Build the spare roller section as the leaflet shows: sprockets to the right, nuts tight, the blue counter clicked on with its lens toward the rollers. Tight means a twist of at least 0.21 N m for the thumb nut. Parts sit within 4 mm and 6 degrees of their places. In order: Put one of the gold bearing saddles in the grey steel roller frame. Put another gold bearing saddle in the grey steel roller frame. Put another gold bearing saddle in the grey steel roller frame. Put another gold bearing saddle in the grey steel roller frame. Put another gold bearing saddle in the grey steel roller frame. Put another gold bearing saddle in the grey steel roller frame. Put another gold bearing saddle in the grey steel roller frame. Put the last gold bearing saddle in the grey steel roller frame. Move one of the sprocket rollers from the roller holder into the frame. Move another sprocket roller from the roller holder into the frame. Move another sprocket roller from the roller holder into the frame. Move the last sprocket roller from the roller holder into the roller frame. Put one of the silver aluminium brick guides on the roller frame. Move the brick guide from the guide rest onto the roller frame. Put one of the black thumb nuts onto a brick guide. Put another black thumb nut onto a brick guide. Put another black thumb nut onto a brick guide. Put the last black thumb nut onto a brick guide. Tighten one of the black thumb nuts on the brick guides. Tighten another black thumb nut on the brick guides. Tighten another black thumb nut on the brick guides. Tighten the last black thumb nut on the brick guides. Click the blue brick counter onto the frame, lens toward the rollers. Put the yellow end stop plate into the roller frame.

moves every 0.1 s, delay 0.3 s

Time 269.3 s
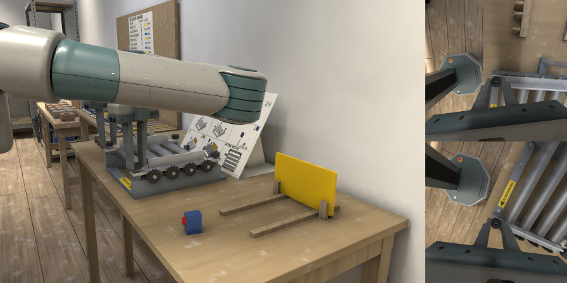C514 R448570465499600500580501560028e510515408 L411570524500600500584500554027e351492583

R499500498500572500500 L500500499500572500500
R499500499500571500500 L500500499500571500500e502499499
R499500499500571500500e500498501 L500500499500571500500
R499500499500571500500e503489499 L500500499500572500500
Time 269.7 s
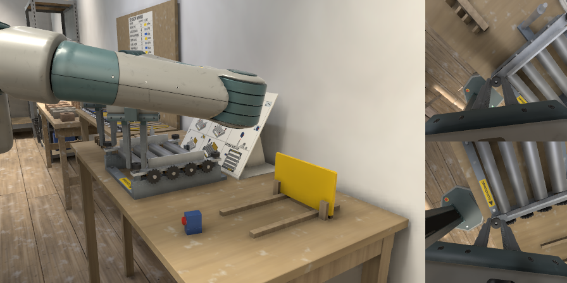C514 R448570465499600500599501484027e510516408 L411570524500600500597500476027e351492583

R500500499500572500500 L500500499500572500500
R500500499500572500500 L500500499500572500500
R500500499500572500500e500501500 L500500499500572500500e501500500
R500500499500560500500 L500500499500560500500
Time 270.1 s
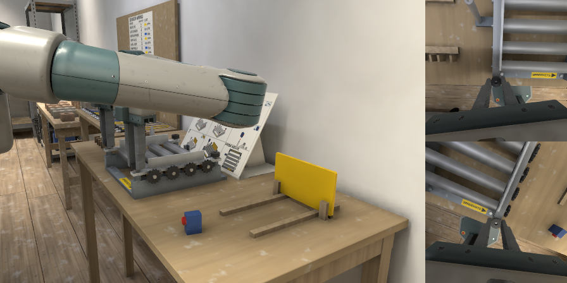C514 R448570465500600501557501418027e510514408 L411570524500600499550500414027e351491583

R500500499500539500500 L500500499500538500500
L500499499500518500500
hold
hold
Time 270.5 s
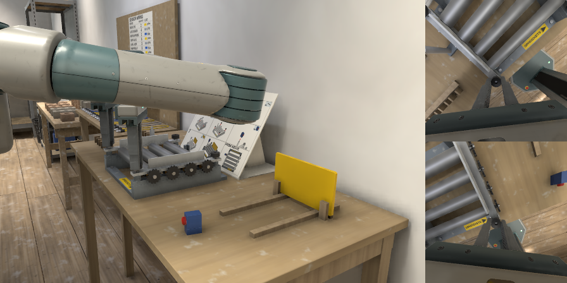C514 R448570465500600500486500401027e510515408 L411570524499600500478500402027e352491583

hold
R500500499500500500511 L500499499500500500510
hold
hold
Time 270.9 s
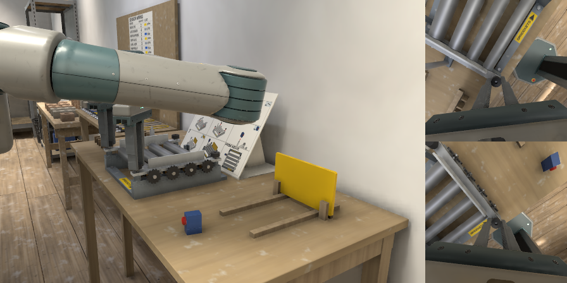C514 R448570465500600500476500403027e510515408 L411570524499600500469500405027e352491583

hold
R499499499500496500500 L499500499500496500500
R499499499500477500500 L499500499500477500500
R499499499500456500500 L499500499500456500500
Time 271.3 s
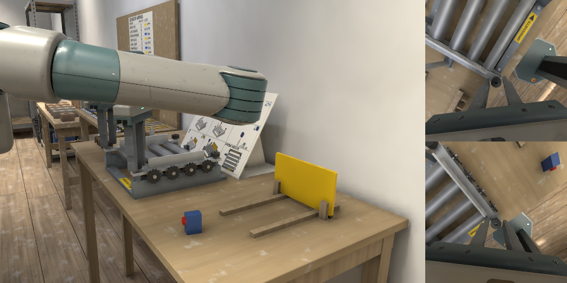C514 R448571465500600500476500403038e510515408 L412570524499600500469500405037e352491583

R499499500500439500500 L499499499500439500500e498501501
R499499500500432500500 L499499500500432500500
R499499500500429500500e502494498 L499499500500429500500
R499499499500428500500 L499499499500428500500
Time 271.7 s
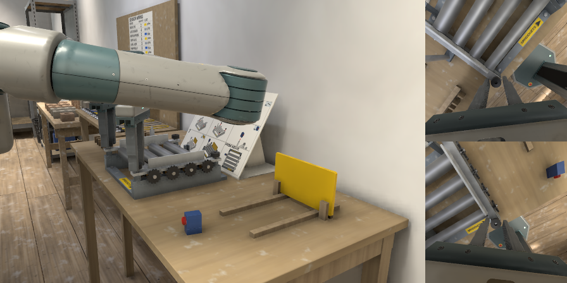C514 R448571465500600500505500400038e510515408 L412571524499600500497500400037e352492583

R499499499500428500500 L500499499500428500500e500499500
R499499499500428500500 L500499499500428500500
R499499499500428500500 L500499499500429500500
R499499499500428500500 L499499499500429500500
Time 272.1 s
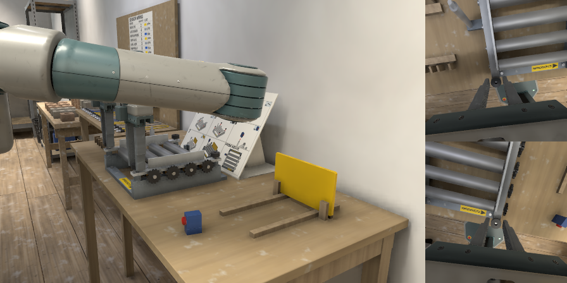C514 R448570465500600500574500433038e510513408 L412570524500600499569500427037e351492583

R499499499500429500500e501496499 L499500499500429500500e500501500
R499499499500429500500 L499500500500428500500
R499499499500429500500 L499499500500428500500
R499500499500428500500 L499499499500428500500
